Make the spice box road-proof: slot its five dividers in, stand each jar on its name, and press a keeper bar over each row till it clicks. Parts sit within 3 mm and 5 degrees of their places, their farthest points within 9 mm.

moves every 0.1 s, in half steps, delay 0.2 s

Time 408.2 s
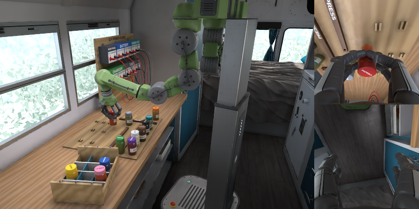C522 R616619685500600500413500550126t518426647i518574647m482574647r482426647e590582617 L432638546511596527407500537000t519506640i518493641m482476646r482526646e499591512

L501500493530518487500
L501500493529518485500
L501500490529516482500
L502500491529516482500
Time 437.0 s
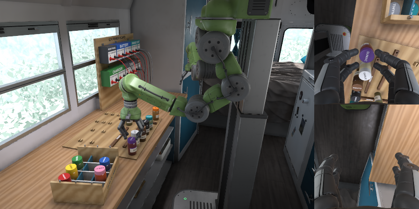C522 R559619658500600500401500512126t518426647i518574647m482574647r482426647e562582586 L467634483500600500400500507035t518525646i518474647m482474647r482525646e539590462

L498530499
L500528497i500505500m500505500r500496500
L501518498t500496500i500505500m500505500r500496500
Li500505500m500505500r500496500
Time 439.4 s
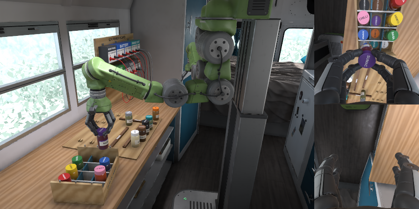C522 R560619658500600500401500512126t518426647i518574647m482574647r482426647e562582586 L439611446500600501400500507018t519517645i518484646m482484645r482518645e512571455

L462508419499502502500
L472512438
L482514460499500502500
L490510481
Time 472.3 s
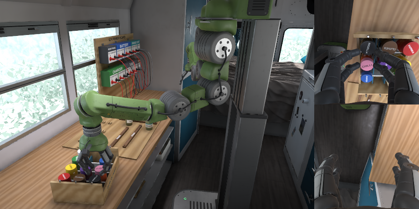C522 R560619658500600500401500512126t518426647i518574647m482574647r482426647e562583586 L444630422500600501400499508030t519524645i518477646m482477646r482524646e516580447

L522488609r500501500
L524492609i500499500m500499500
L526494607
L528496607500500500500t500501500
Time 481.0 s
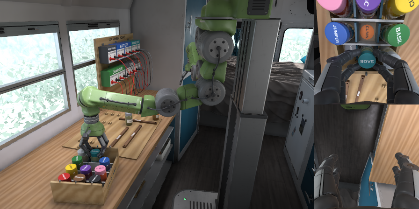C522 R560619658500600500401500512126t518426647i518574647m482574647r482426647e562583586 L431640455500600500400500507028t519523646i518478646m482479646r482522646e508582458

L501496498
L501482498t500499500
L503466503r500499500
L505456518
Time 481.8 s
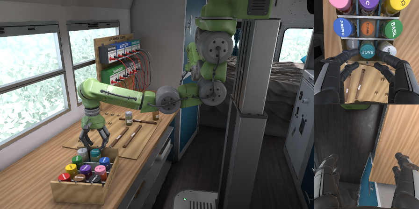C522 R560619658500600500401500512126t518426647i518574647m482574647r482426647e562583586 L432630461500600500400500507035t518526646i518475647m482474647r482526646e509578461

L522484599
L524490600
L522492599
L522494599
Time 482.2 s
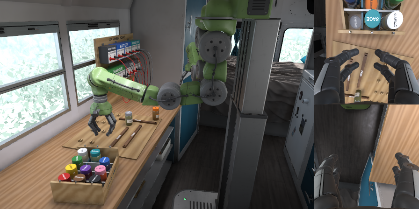C522 R560619658500600500401500512126t518426647i518574647m482574647r482426647e562583586 L437625483500600500400500507035t518526646i518475647m482474647r482526646e511578468

L524496600
L524496600
L524498600
L524500600e494492543
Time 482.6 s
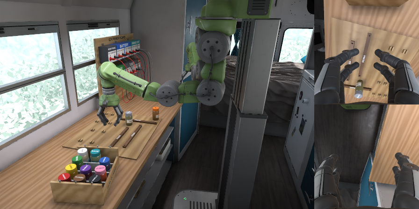C522 R560619658500600500401500512126t518426647i518574647m482574647r482426647e562583586 L442624506500600500400500507035t518526646i518475647m482474647r482526646e511578477

L524502598e495490546
L522502599
L522504599
L524506600
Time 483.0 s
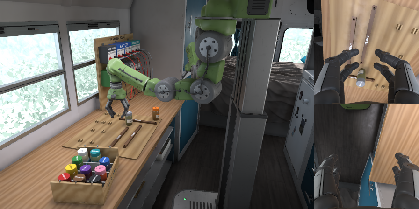C522 R560619658500600500401500512126t518426647i518574647m482574647r482426647e562583586 L447625528500600499400500507035t518526646i518475647m482474647r482526646e509576488

L524510598
L522516593
L520522584
L514530557
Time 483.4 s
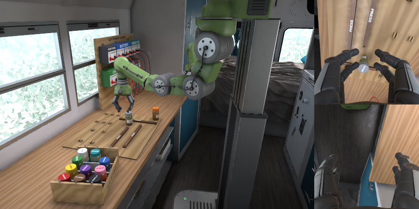C522 R560619658500600500401500512126t518426647i518574647m482574647r482426647e562583586 L451627550500600499400500507035t518526646i518475647m482474647r482526646e507574500

L508532531
L503520508
L501506498
hold
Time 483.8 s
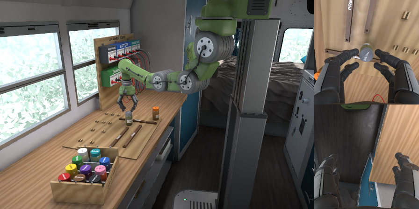C522 R560619658500600500401500512126t518426647i518574647m482574647r482426647e562583586 L454633562500600499400500507035t518526646i518475647m482474647r482526646e507574505

hold
L501514498t500498500i500503499m500504499r500498500
L503528500t500495500i500506499m500506499r500496500
L501526498i500505500m500506500r500496500
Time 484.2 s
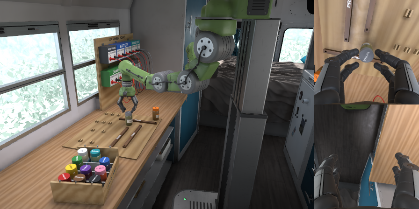C522 R560619658500600500401500512126t518426647i518574647m482574647r482426647e562583586 L454634562500600500400500507035t518526646i518475647m482474647r482526646e507574505

L501516498t500495500i500504500m500505500r500496500
L503508497t500495500i500499500m500504500r500496500
Lm500505500r500496500
Lt500501500m500499500r500496500
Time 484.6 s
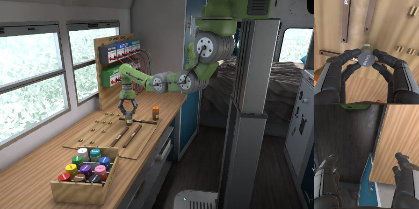C522 R560619658500600500401500512126t518426647i518574647m482574647r482426647e562583586 L454639562500600500400500507025t518520646i518480647m482480647r482521646e507576505

Lm500499500r500496500
Lt500495499i500505499m500506498r500496499
L501496496t500489497i500513496m500515495r500488496
L501474493t500487496i500516495m500519494r500485494
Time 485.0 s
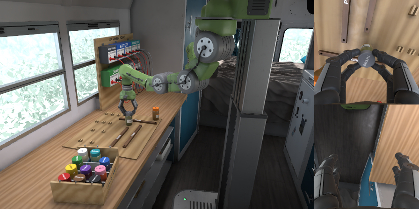C522 R560619658500600500401500512126t518426647i518574647m482574647r482426647e562583586 L454639562500600500400500507026t518520647i518478646m482480647r482518647e507576505

L501446487t500487495i500517494m500520492r500482493
L499426467t500486494i500517493m500520491r500482492
L499420443t500485494i500518493m500521491r500481491
L495428421t499484493i500521491m500523489r500478490
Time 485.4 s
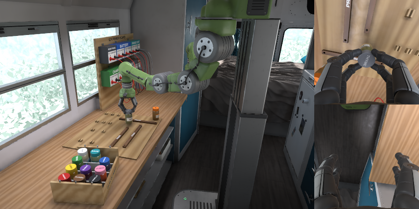C522 R559619658500600499401500512126t518426647i518574647m482574647r482426647e562583586 L454632560500600501400500508020t519517646i518482646m482483646r482517646e508574503

L494442404t499483492i500523490m500525488r500477489
L493458393
L493468390
L491476389
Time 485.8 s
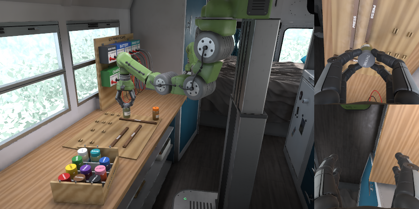C522 R560619658500600499401500512126t518426647i518574647m482574647r482426647e562583586 L453618543499600501400499507018t519516646i518482645m482483646r482516645e511574491

Re499502502 L492482387e519488445
L492488384
L492492384
L492496384
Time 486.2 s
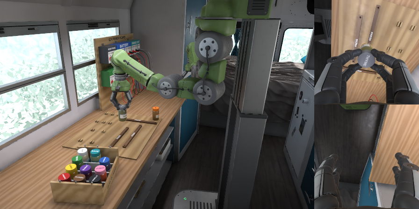C522 R559619658500600499401500512126t518426647i518574647m482574647r482426647e562583586 L451613519500600501400500507018t519516646i518482645m482483646r482516645e515572479

L491498386
L491498386
L492500384
L492500384e506510466
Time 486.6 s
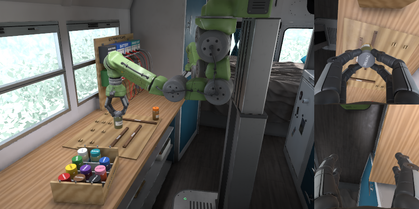C522 R560619658500600499401500512126t518426647i518574647m482574647r482426647e562583586 L449613494500600501400500507018t519516646i518482645m482483646r482516645e519572469

L492500384e501512469
L493500390
L493500396
L494506418
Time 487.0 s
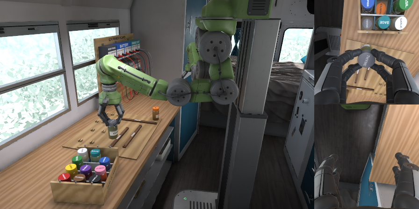C522 R560619658500600500401500512126t518426647i518574647m482574647r482426647e562583586 L447613470500600501400500507018t519516646i518482645m482483646r482516645e520573461

L498510445
L501508472
hold
hold
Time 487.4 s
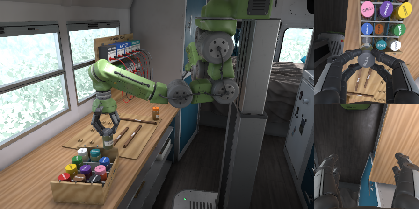C522 R560619658500600500401500512126t518426647i518574647m482574647r482426647e562583586 L445615454500600501400500507018t519516646i518482645m482483646r482516645e519573458

hold
hold
L501498498
L501508498
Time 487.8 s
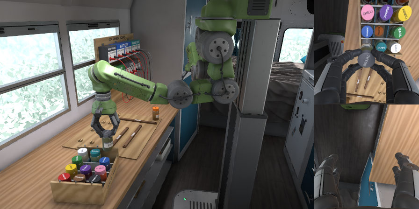C522 R560619658500600500401500512126t518426647i518574647m482574647r482426647e562583586 L445615454500600500400500507018t519516646i518482645m482483646r482516645e519574458

L500524500
L500546500499500502500i501523490m501525488r501478490
L500566500
L501574498
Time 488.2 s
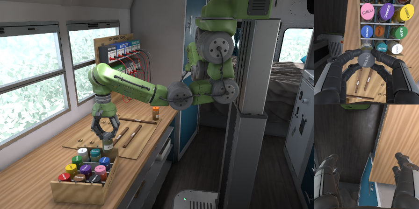C522 R560619658500600500401500512126t518426647i518574647m482574647r482426647e562583586 L445620454500600500400500507018t519516646i518482645m482483646r482516645e520577458

L503568497
L503552497
L501536498
L501522498
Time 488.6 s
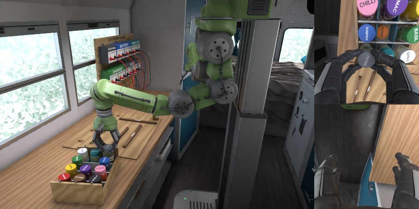C522 R559619658500600500401500512126t518426647i518574647m482574647r482426647e562583586 L445635454500600500400500507018t519516646i518482645m482483646r482516645e521585458

L503514500i501523490m501525488r501478490
L503506500i501523489m501525488r501478490
L501500498i501523489m501525488r501478490
Li501523490m501525488r501478490
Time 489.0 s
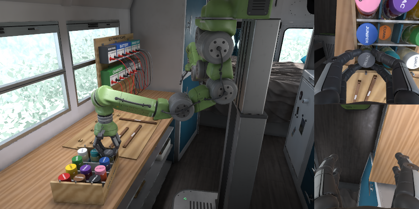C522 R560619658500600500401500512126t518426647i518574647m482574647r482426647e562583586 L445639454500600500400500507018t519516646i518482645m482483646r482516645e522587458

Li501523490m501525488r501478490
Li501523490m501525488r501478490
Lt499491497i501512496m501513495r501488496
Lt500499500i500501500m500501500r500499500
Lt500501500i500499500m500499500r500501500
L501500498t500501500i500499500m500499500r500501500
Lt500502499i500499499m500499499r500501499
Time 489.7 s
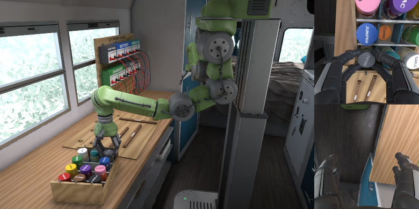C522 R560619658500600500401500512126t518426647i518574647m482574647r482426647e562583586 L445639454500600500400500507022t519518647i518480646m482481646r482518646e522587458

Lt500502500i500498500m500498500r500502500
Lt499506500i500493500m500493500r500507500
Lt499507500i500492501m500492500r500508500
Li500495501m500495500r500506500
Lt500502500i500500501
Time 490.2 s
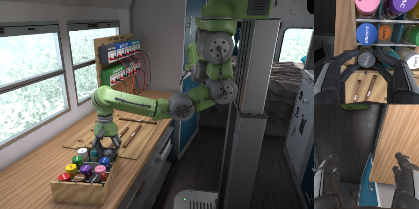C522 R560619658500600500401500512126t518426647i518574647m482574647r482426647e562583586 L445639454500600500400500507033t519524646i518475646m482476646r482523646e522587458

L501490498r500500501
L501474498
L508462509
L515454529
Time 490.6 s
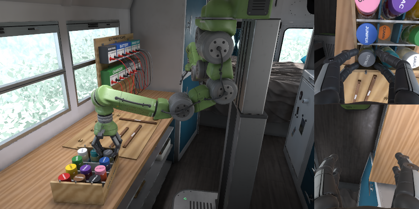C522 R559619658500600500401500512126t518426647i518574647m482574647r482426647e562583586 L445636454499600500400499507036t519526646i518474647m482474646r482526647e521586458

L522456554
L532466579
L539476592
L541482596
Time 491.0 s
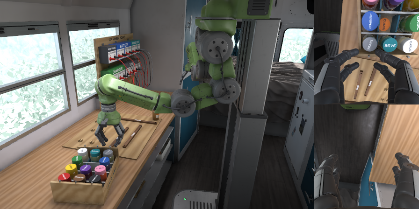C522 R560619658500600500401500512126t518426647i518574647m482574647r482426647e562583586 L450628466499600499400499507035t519526646i518475647m482474646r482526647e525583461

L541488596
L541492596
L541494599
L539496598
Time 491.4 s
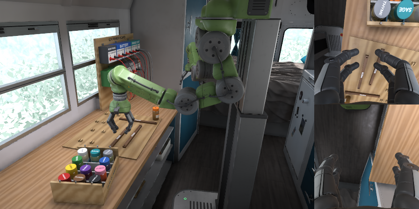C522 R560619658500600500401500512126t518426647i518574647m482574647r482426647e562583586 L458625487499600499400499507035t519526646i518475647m482474646r482526647e529583466

L541496596
L541498596
L539498598
L541500599
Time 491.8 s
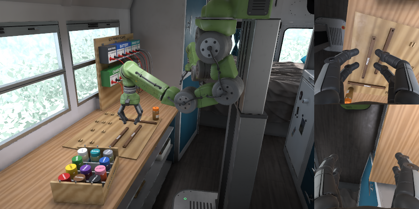C522 R560619658500600500401500512126t518426647i518574647m482574647r482426647e562583586 L467624509499600499400499507035t519526646i518475647m482474646r482526647e530584471

L542498598
L541500596
L539500595
L539500598
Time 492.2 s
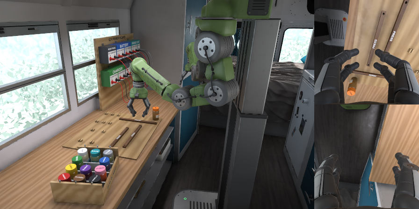C522 R560619658500600500401500512126t518426647i518574647m482574647r482426647e562583586 L475624531499600499400499507035t519526646i518475647m482474646r482526647e528584480

L539502598
L539504598
L539508595
L538508597
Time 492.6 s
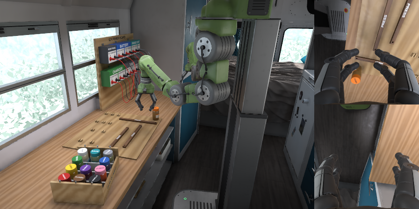C522 R560619658500600500401500512126t518426647i518574647m482574647r482426647e562583586 L484625553499600499400500507035t519526646i518475647m482474646r482526647e526584493

L538512594e499486562
L536518590e502482558
L529526573
L519530546
